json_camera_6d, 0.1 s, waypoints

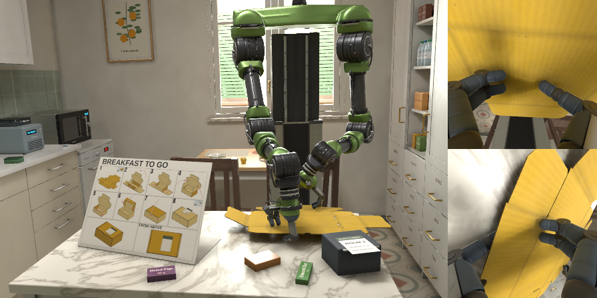R 180 270 1277, -15 81 57, -38 -58 72, 48, tips 0 -33 130, 12 32 131, -12 32 131. L 328 237 1586, 4 98 18, -99 2 14, 48, tips 0 33 129, 12 -32 131, -12 -32 131. Base. Camera 1381, -4 -98 -18
{"right": {"position": [0.180, 0.270, 1.277], "rotation": [-0.913, 0.107, -0.394, -0.379, -0.581, 0.720], "gripper": 0.048, "thumb": [0.000, -0.033, 0.130], "index": [0.012, 0.032, 0.131], "middle": [-0.012, 0.032, 0.131]}, "left": {"position": [0.328, 0.237, 1.586], "rotation": [-0.138, 0.184, -0.973, -0.989, 0.016, 0.144], "gripper": 0.048, "thumb": [0.000, 0.033, 0.129], "index": [0.012, -0.032, 0.131], "middle": [-0.012, -0.032, 0.131]}, "base": [0.000, 0.000, 0.000]}

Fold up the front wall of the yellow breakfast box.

{"right": {"position": [0.180, 0.269, 1.279], "rotation": [-0.913, 0.108, -0.394, -0.379, -0.584, 0.718], "gripper": 0.049, "thumb": [0.000, -0.034, 0.130], "index": [0.012, 0.032, 0.131], "middle": [-0.012, 0.032, 0.131]}, "left": {"position": [0.327, 0.199, 1.579], "rotation": [-0.153, 0.183, -0.971, -0.988, 0.007, 0.157], "gripper": 0.048, "thumb": [0.000, 0.033, 0.129], "index": [0.012, -0.033, 0.132], "middle": [-0.012, -0.032, 0.130]}, "base": [0.000, 0.000, 0.000]}
